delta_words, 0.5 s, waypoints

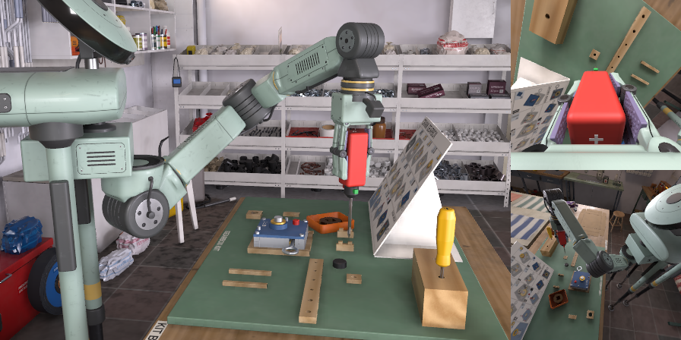R 192 255 1085, -2 100 0, -95 -2 -31, 42. Base. Camera 502, 0 23 97, 100 1 0

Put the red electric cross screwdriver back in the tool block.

R right 111 down 1 near 63 ccw 50 tipright 1 close 10 B500500500
